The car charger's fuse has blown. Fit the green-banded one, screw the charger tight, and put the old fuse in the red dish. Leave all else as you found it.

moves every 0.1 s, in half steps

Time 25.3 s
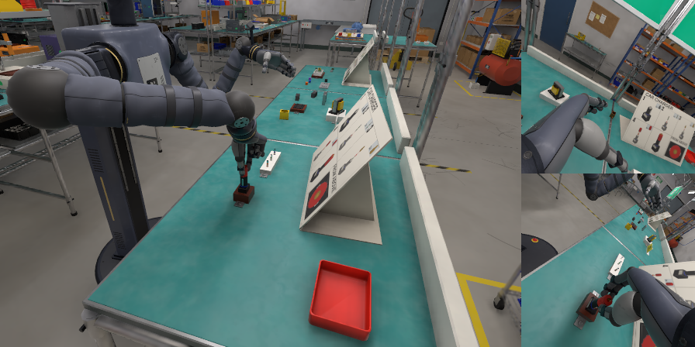C531 R492598417500600499521501598012t516533624i524560625m507560625r490542556l478542551e422536358 L519561544521540411403502478096t515512623i521394624m504394625r487393622l472396602e443612584

R501500503500388500500
R502500501500386500500e592502549
R500500500500386500500
R500498500500386500500e580494557
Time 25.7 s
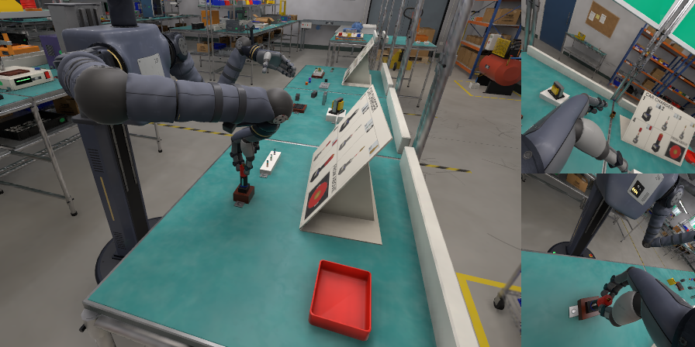C531 R492598417501600501434500575012t516533624i524560625m507560625r490542556l478542551e440537367 L519561544521540411403502478096t515512623i521394624m504394625r487393622l472396602e444612584

R500500500497386501500
R500500500497388501500t500511497m499494498r499501499
R500500500497422501500t500505499i499498499m500498499r500501500e535494535
R501500498498466499500t500499500i500501500m500501500r500499500
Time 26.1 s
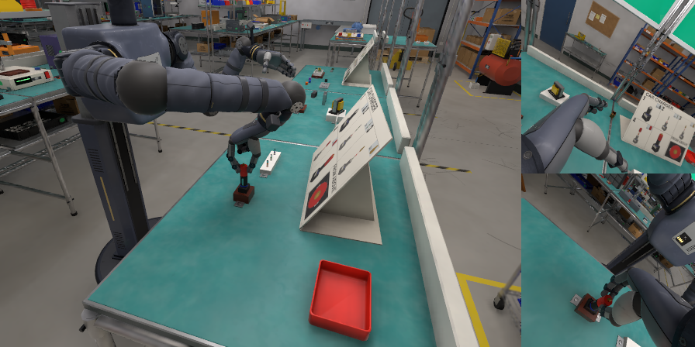C531 R493598417500600501402500519013t516532625i524561625m506560625r490543556l478542551e452537377 L520561544521540411403502478096t515512623i521394624m504394625r487393622l472396602e443612584

R499500497498522499500t500498500i500502500m501502500r500499500
R499500497498572499500t500497500i500503500m500503500
R499500497498598499500t500496500i500504500m500504500e448504454
R498500499500604500500t500495500i500506500m500506500r500499502l500499503
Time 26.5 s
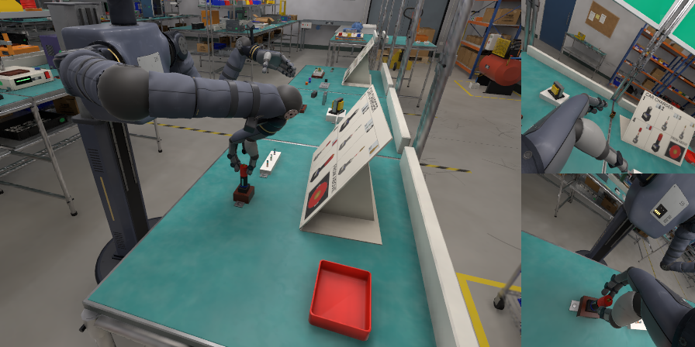C531 R492598417500600499424501565021t516528625i524565625m506564626r490542556l478542551e446537372 L519561544521540411403502478096t515512623i521394624m504394625r487393622l472396602e443612584

R500500500500604500500m500505500r500499506e428496449
R500500500501604498500r500499505l501498506 Le502500501
R500498500501604498500l500499503
R498498499501604498500r500501504
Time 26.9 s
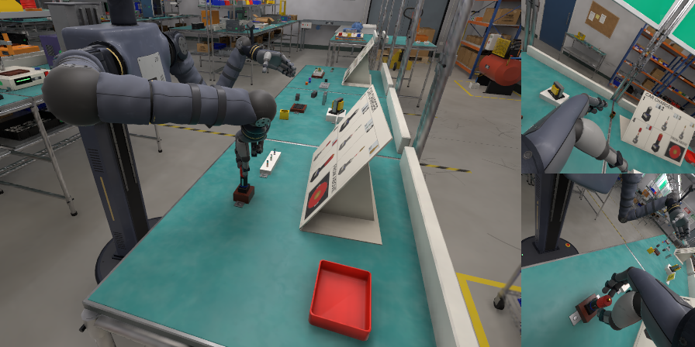C531 R493598417500600499480501598028t516525625i524568625m507568626r490541561l478540556e431536362 L519561544521539411402502478096t515512623i521394624m504394625r487393622l472396602e443612584

R498500499501604498500l500500502
R500498500501602498500e426486474
R499498502501590498500r500500502
R499498502501578498500r500499501l501500502e455478489
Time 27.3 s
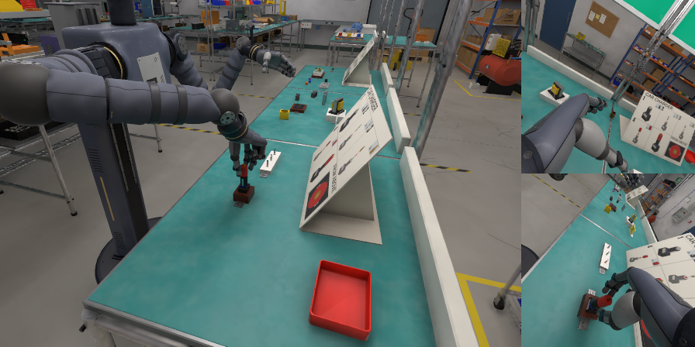C531 R492598417500600499556501583028t515525625i524568625m507568626r490541565l478540558e416534356 L519561544521539411403502478096t515512623i521394624m504394625r487393622l472396602e443612584

R499500502501570498500
R499500502500568500500r500499501
R499500502500568500500l500499501e485510494
R500498500500568500500e497530497
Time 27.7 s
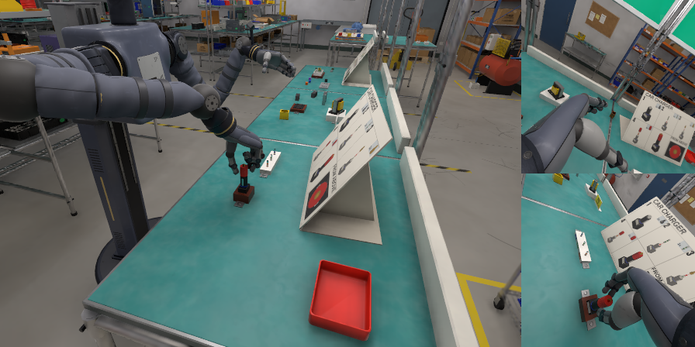C531 R492598417499600499589501546028t515525625i524568625m507568626r490540566l479539560e411532355 L519561544521539411403502478096t515512623i521394624m504394625r487393622l472396602e443612584

R501500498500572500500
R503500499501578498500
R502498501501584498500
R502500501500592500500
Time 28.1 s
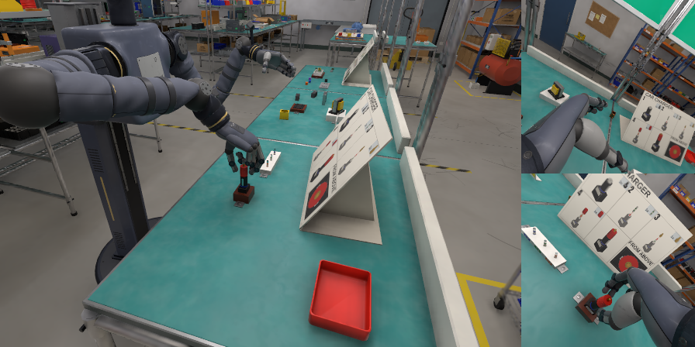C531 R492598417500600501599500489028t515525625i524568625m507568626r490540566l479539560e416535356 L519561544521540411403502478096t515512623i521394624m504394625r487393622l472396602e443612584

R502500501499600502500
R502500501499604502500e605488550
R500500500497604501500t500505500i500496500m500494500
R500500500497604501500e595494559
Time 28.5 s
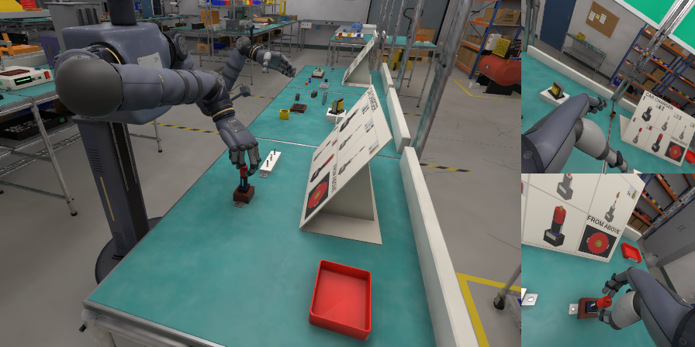C531 R493598417500600501572501430027t516526625i524568625m507567626r490540566l479539560e435533365 L519561544521540411403502478096t515512623i521394624m504394625r487393622l472396602e443612584

R499502502499594502500t499505500i500496500m500494500e578490556
R499500502499558502500t499505500i500496500m500494500
Rt500504500i500496500m500494500
R498500499499504502500t500500499i500495500m500499499
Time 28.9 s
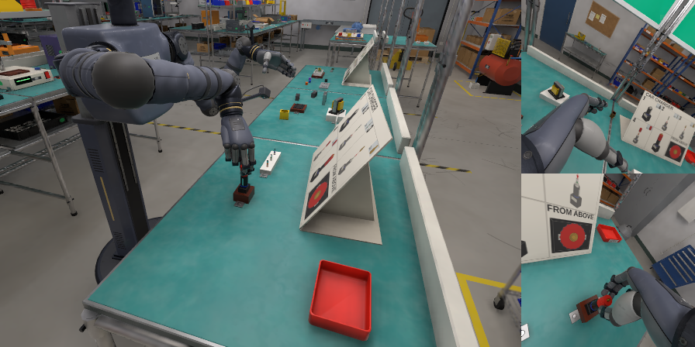C531 R492598417500600501535501406015t515531625i524562625m507560626r490540566l479539560e445532372 L519561544521540411403502478096t515512623i521394624m504394625r487393622l472396602e443612584

Rt500500499i500495500
R500500500i500495500
Rt501507499i499499499m500496499r500500499
R500500500500470500500t501512498i499499499m499494499r500500497l501501498
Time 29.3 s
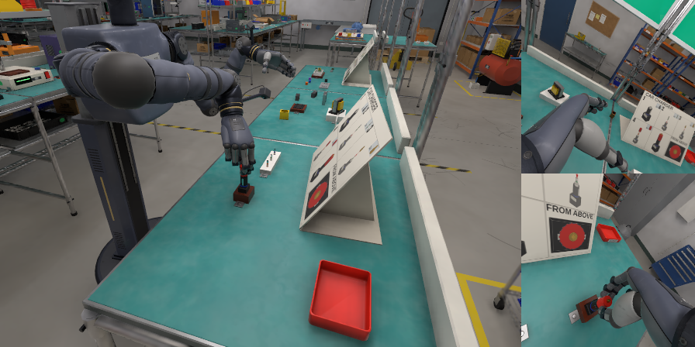C531 R493598417500600500536500407014t515530624i524560625m507560625r490540566l479539560e446532372 L519561544521540411403502478096t515512623i521394624m504394625r487393622l472396602e443612584

R500500500500426500500t501509498i499500499m500496499l501500497e447490462
R498500499500396500500t500508498i499497499m500496499r500500497
R496500498500388500500t500508498i499495499m500495498r500500497l500500497
R498500499500388500500t500510497i499495498m500494497r500500497e393514445
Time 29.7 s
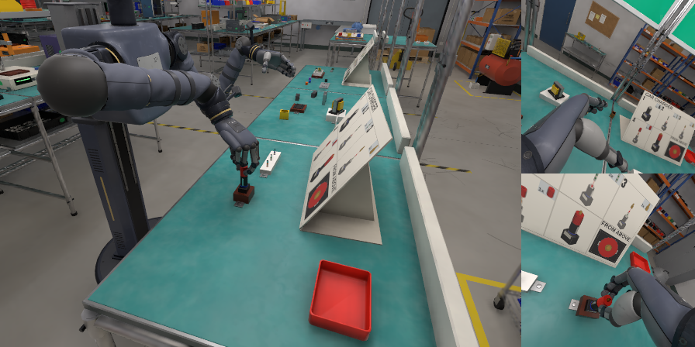C531 R492598417499600500590501456013t516532624i524561625m506559625r490540562l479539556e431532362 L519561544521539411402502478096t515512623i521394624m504394625r487393622l472396602e443612584

R500500500500390500500t500511497i499494498m499493497r500500497l501501498
R500500500501398498500t500513496r500500497l501501498e413502469
R498500499503410499500l500501498
R498500499503420499500r500501497l500500498
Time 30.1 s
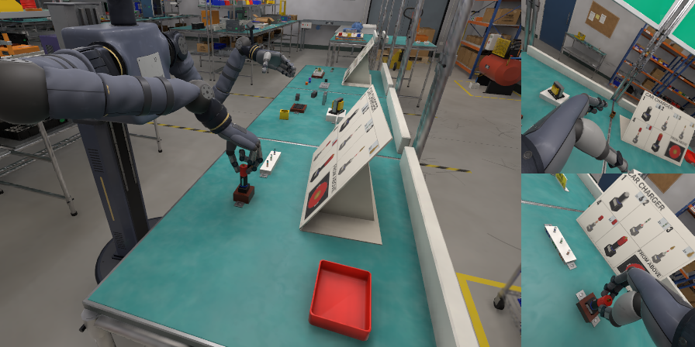C531 R492598417499600499597501525013t516532624i523560625m506559625r491540559l479540553e414533356 L519561544521539411403502478096t515512623i521394624m504394625r487393622l472396602e443612584

R501500498502426501500l500500498
R501500498502428501500
R500500500502428501500e506496501
R500500500501428498500t499513496r499501499l500501499
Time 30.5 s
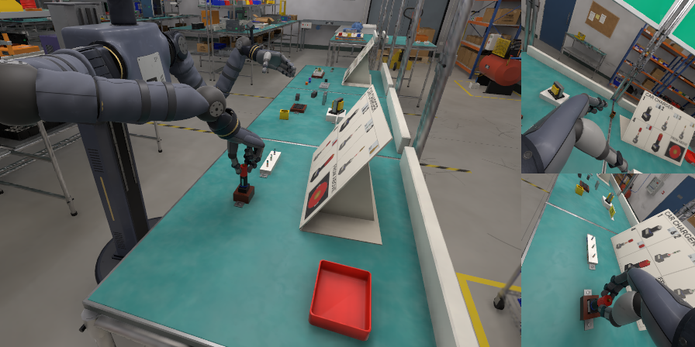C531 R492598417499600499571501571013t516532624i523560625m506559625r491541557l479540552e412534355 L519561544521540411403502478096t515512623i521394624m504394625r487393622l472396602e443612584

R503500499501424498500
R500500500500420500500
R500500500500410500500m500493497r500502499l500501500e557506518
R500500500500398500500
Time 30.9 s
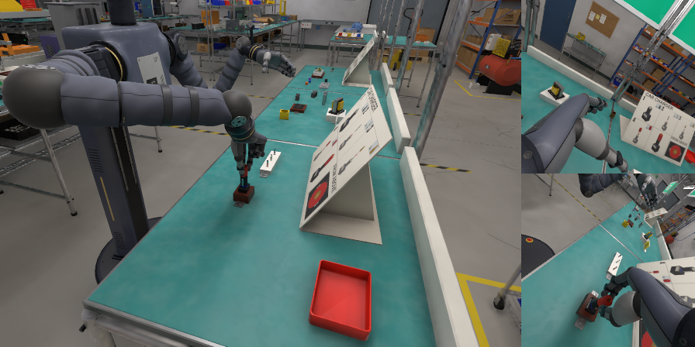C531 R492598417500600499516501599013t515532624i523560625m506559625r490542556l478542551e420536357 L519561544521540411403502478096t515512623i521394624m504394625r487393622l472396602e443612584

R502500501500390500500
R501500503500386500500e593504547
R500500500500386500500
R500498500499386502500e583500556
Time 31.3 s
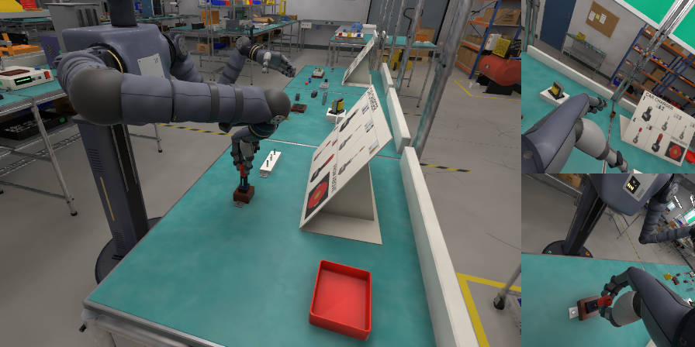C531 R492598417501600501438500579013t515532624i523560625m506559625r490543556l478542551e438537366 L519561544521540411403502478096t515512623i521394624m504394625r487393622l472396602e444612584

R500500500497386501500
R500500500498386499500e565490557
R500500500498410499500t500506498i500497499m500496498
R500498500496452500500t500501500i500501500m500499500
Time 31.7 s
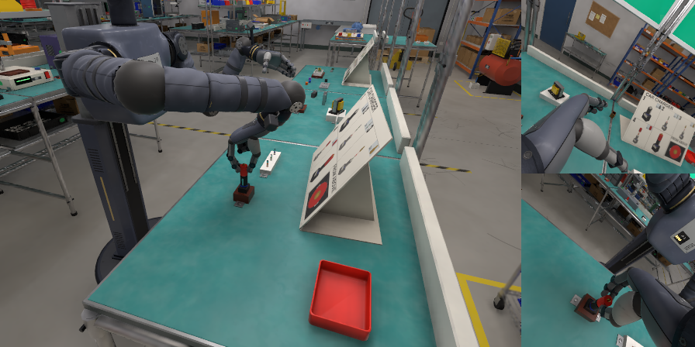C531 R492598417500600501403500524013t515532624i524560625m506559625r490543556l478542551e451536377 L519561544521539411403502478096t515512623i521394624m504394625r487393622l472396602e443612584

R501500498497506501500t500499500i500502500m500502500
R499502497498558499500t500498500i500503500m500503500e475500476
R499502497498592499500t500497500i500504500m500504500
R498500499500604500500t500494500i500506500m500507500r500499502l500499501
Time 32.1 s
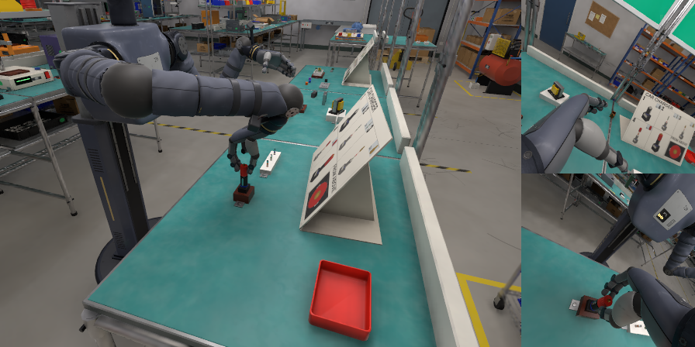C531 R492598417500600500415500552019t515529624i524563625m506562625r490543556l478542551e447537373 L519561544521540411403502478096t515512623i521394624m504394625r487393622l472396602e443612584

R500500500501606498500t500496500r500496503l500500503e428504445
R500500500501604498500r500499505l500499504
R498498499500604500500r500499504l501497504e417494451
R498500499500604500500r500501505l501498505
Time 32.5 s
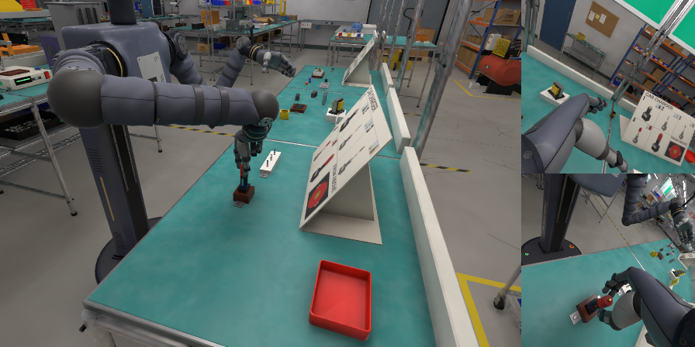C531 R492598417499600499484501599028t515525624i524568625m506568625r490541561l478539556e432537363 L519561544521540411402502478096t515512623i521394624m504394625r487393622l472396602e443612583

R500498500501604498500r500499505e416490463
R500500500501602498500
R500498500501596498500r500500502l500500502e433478479
R499498502501584498500r500500501
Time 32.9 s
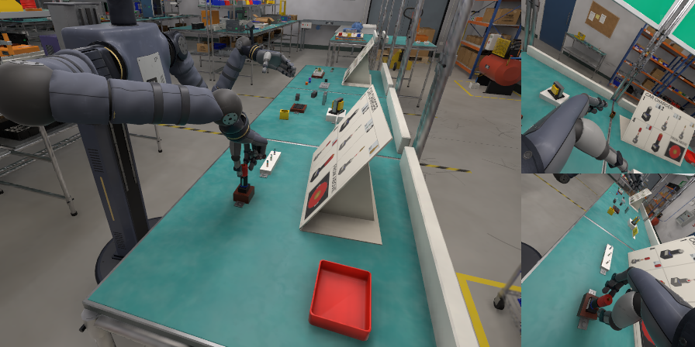C531 R492598417499600499553501585028t515525624i524568625m506568625r490540565l479539559e417534357 L519561544521539411402502478096t515512623i521394624m504394625r487393622l472396602e443612584

R499498502501574498500
R499500502501570498500
R499500502500570500500
R499500502500570500500e493516495
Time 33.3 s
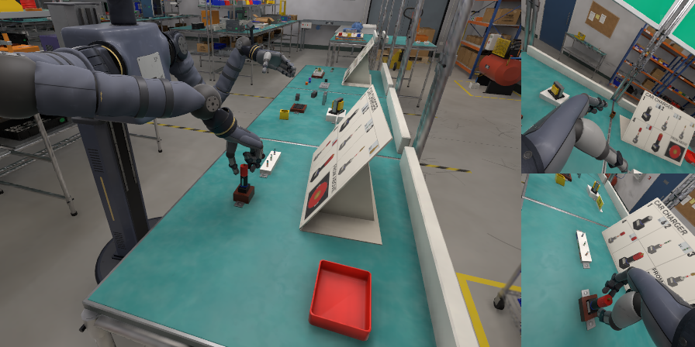C531 R492598417499600499588501547028t515525624i524568625m506568625r490540566l478539560e412531356 L519561544521540411403502478096t515512623i521394624m504394625r487393622l472396602e443612584

R500500500500574500500e504532495
R501500498500580500500
R503498499499586497500
R502498501498594499500
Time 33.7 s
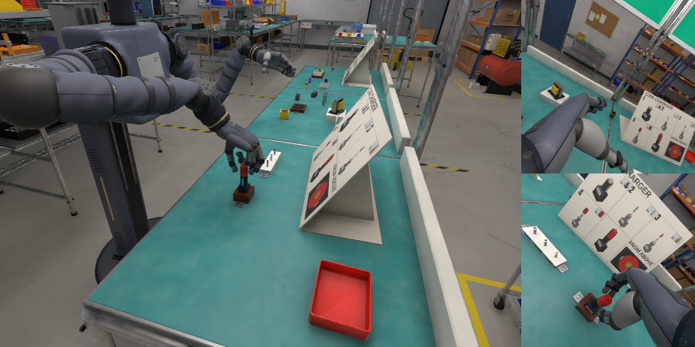C531 R492598417500600500599500489028t515525624i524568625m506568625r490540566l478539560e416535356 L519561544521540411403503478096t515512623i521394624m504394625r487393622l472396602e443612584

R501498503500602500500
R502500501500604500500e601482548
R502502501499604502500t500505500i500496500m501495500
R500500500497604501500
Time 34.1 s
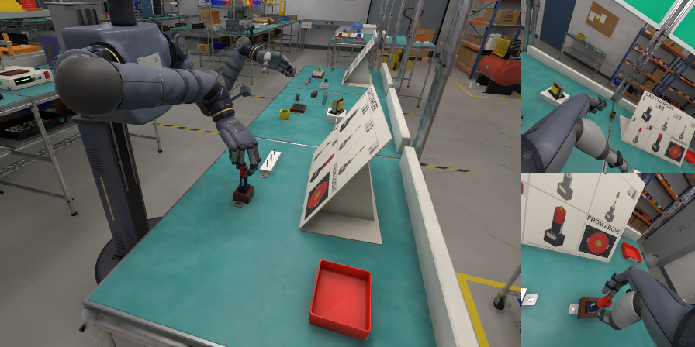C531 R493598417500600501565501424024t515527624i524566625m506566625r490540566l478539560e435533365 L519561544521540411403502478096t515512623i521394624m504394625r487393622l472396602e443612584

R499500502497594501500t500505500i500496500m500495500e580494557
R500500500499558502500t500505500i500496500m500495500
R498500499498522504500t500504500i500496500m500495500
Rt500500499i500496500m500497500
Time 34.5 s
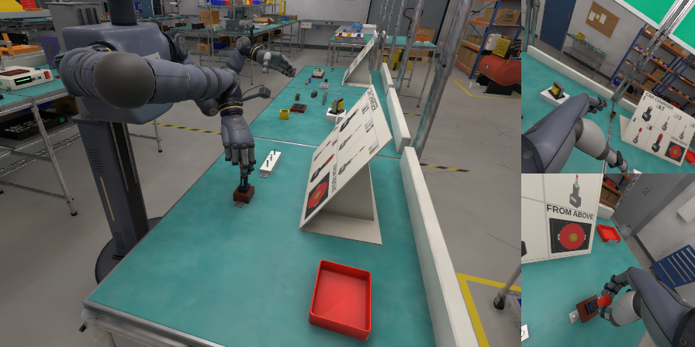C531 R492598417500600500534500406016t515531625i524562625m507561626r490540566l478539560e446532372 L519561544521540411403502478096t515512623i521394624m504394625r487393622l472396602e443612584

Rt500500499i500495500m500500499
Rt500506499i500499500m500497499
R502500501500474500500t501512498i499498499m500496498r500500498l501500498
R500500500500430500500t501513497m499495498r500500497e449490462
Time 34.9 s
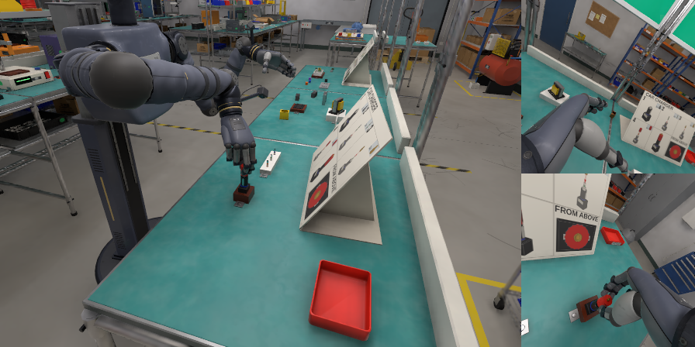C531 R493598417499600500541500409014t515532625i524561626m507560625r490540565l479539560e445532372 L519561544521539411403502478096t515512623i521394624m504394625r487393622l472396602e443612584

R498500499500400500500t501510497i499496498m499495498l501500497
R496500498502388501500i499495498m500494498r500500497l501500497
R498500499502386501500t500510497i499494498r500500497e391510444
R500498500501388498500t500512496i499494498r500500497l500500498
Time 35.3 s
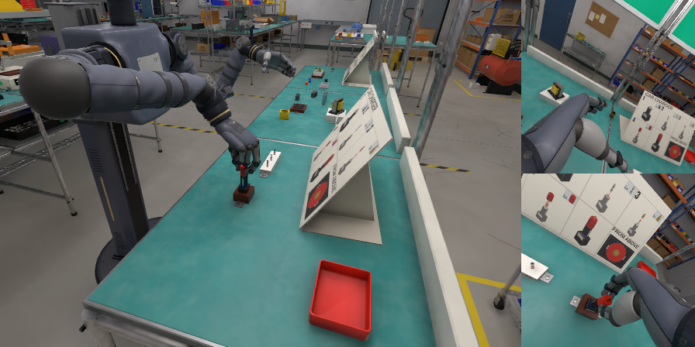C531 R492598417498600500596501473013t516533624i524561625m506560625r490540561l479539556e426533360 L519561544521540411402502478096t515512623i521394624m504394625r487393622l472396602e443612584

R500498500501396498500t499513496m500494497r500500497l500500498e413504469
R500500500503410499500l500500498
R500500500503420499500i499494498r500501497l500501498
R501500498503426499500l500501498
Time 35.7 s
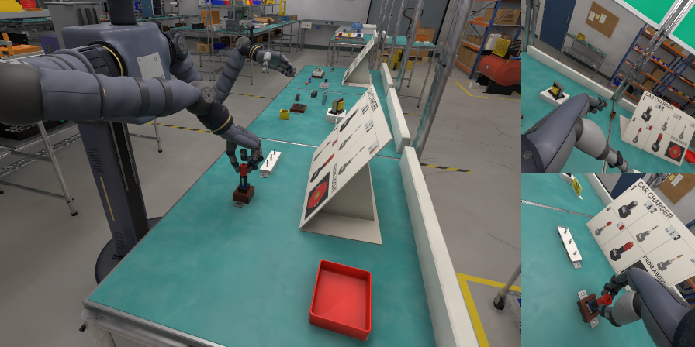C531 R492598417499600499593501537013t516533624i524561625m507560625r491540558l479540553e412534355 L519561544521540411403502478096t515512623i521394624m504394625r487393622l472396602e443612584

R501498498501428498500
R500498500500428500500e507492503
R500500500500428500500r499501499l500501499
R502500501500424500500
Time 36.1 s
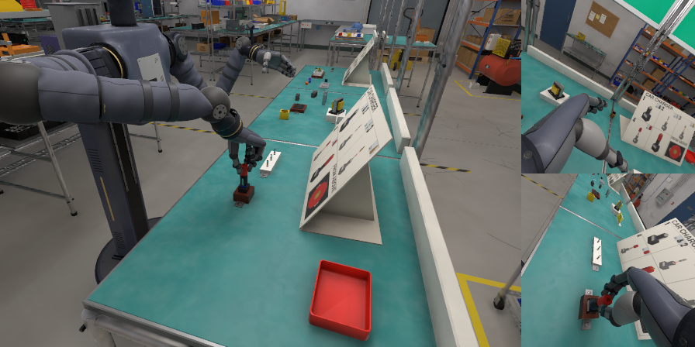C531 R492598417500600499562501579013t516533624i524561625m507560625r490541557l478541552e413533356 L519561544521539411403502478096t515512623i521394624m504394625r487393622l472396602e443612584

R500498500502420501500
R500498500502412501500r500502499l500501499e553512514
R500500500500400500500
R501500503500390500500e584502537
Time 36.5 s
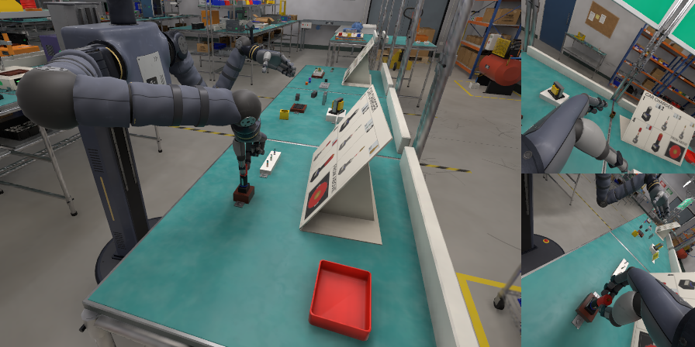C531 R492598417500600499498501600013t516533624i524561625m507560625r490543556l478542551e424536359 L519561544521540411403503478096t515512623i521394624m504394625r487393622l472396602e443612583

R499500502500386500500 Le503502503
R502498501500386500500
R500500500500386500500
R498502499498386499500e576500557
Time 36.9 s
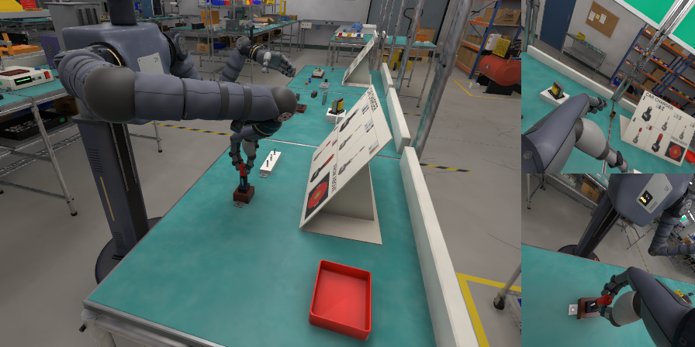C531 R492598417501600501425500566013t516533624i524561625m507560625r490543556l478542551e442537369 L519561544521540411403502478096t515512623i521394624m504394625r487393622l472396602e443612584

R500500500498386499500
R500500500497406501500t499507498i500497499m500497499
R500500500497448501500t500501500i500499500m500499500e527492527
R500500496496500498500t500499500i500501500m500501500
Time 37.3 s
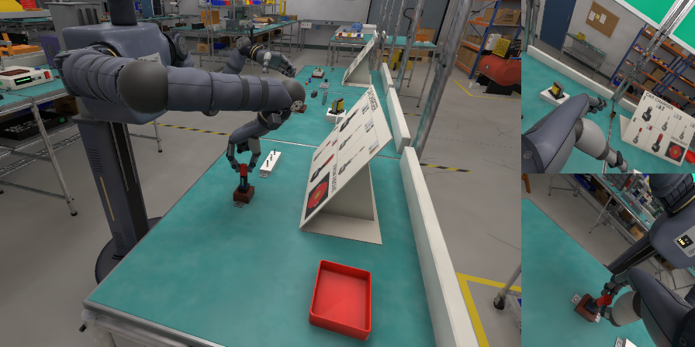C531 R492598418500600501402500518014t516532625i524562625m507560625r490543556l478542551e452536378 L519561544521539411403502478096t515512623i521394624m504394625r487393622l472396602e443612584

R499500497498554499500t500497500i500503500m500503500
R499500497500590500500t500497500i500504500m500504500e458506460
R501500498500602500500t500494500i500506500m500507500r500499502l500499501
R499500497500604500500t500495500i500504500r500498504l500498504e435498450
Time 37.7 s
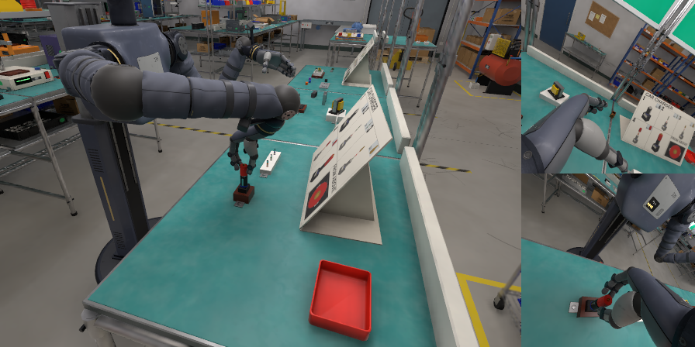C531 R493598417500600500431500573025t516527625i524567625m507566625r490542557l478541551e445537371 L519561544521540411403502478096t515512623i521394624m504394625r487393622l472396602e443612584

R498500499500606500500r500497505l501497504
R500498500500606500500r500499506l501499505
R500498500501604498500e415498454
R498500499501604498500r500500504l500500503
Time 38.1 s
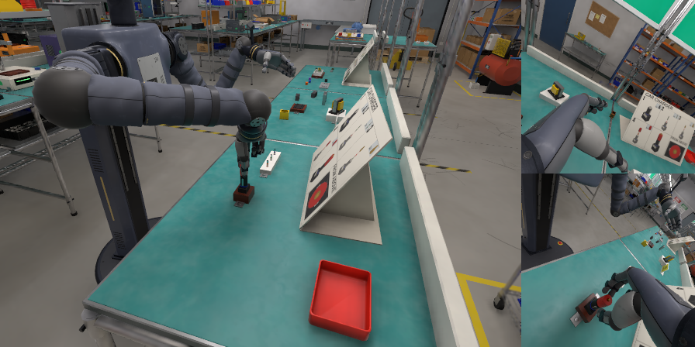C531 R493598417500600499501501600028t515525624i524568625m507568625r490541563l479540557e428537361 L519561544521540411402502478096t515512623i521394624m504394625r487393622l472396602e443612584

R498498499501602498500e420486469
R499500502501596498500r500500502l500500502
R501498503501586498500e452472490
R499498502501576498500r500500501
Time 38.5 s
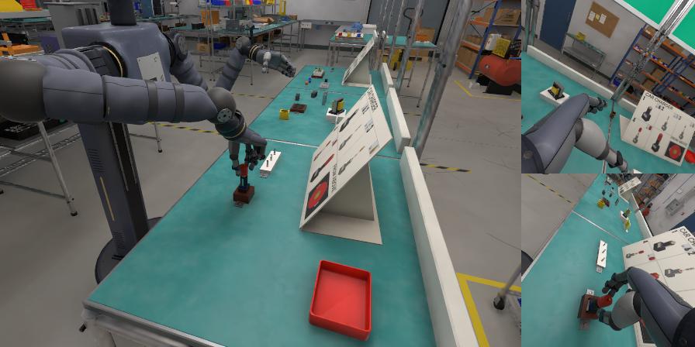C531 R492598417499600499558501582029t515525624i524568625m507568625r490541565l478539559e415533356 L519561544521539411403502478096t515512623i521394624m504394625r487393622l472396602e443612584

R499498502501570498500l501500501
R499500502500570500500e486500496
R499500502500570500500e495520496
R500500500500572500500e504532495
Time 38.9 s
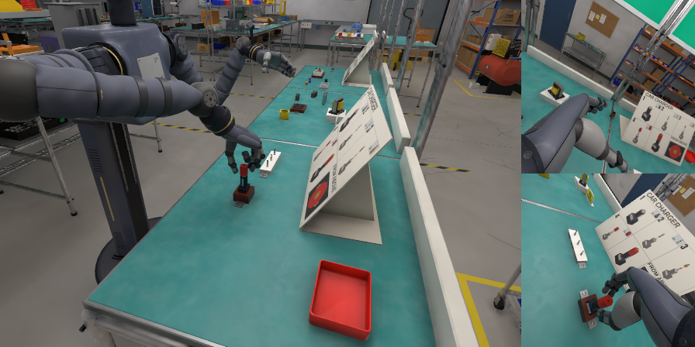C531 R492598417499600499593501537029t515525624i524568625m507568625r490540566l479539560e411532355 L519561544521540411403502478096t515512623i521394624m504394625r487393622l472396602e443612584

R501500498501580498500
R503498499501586498500
R502498501500594500500
R502500501499600502500
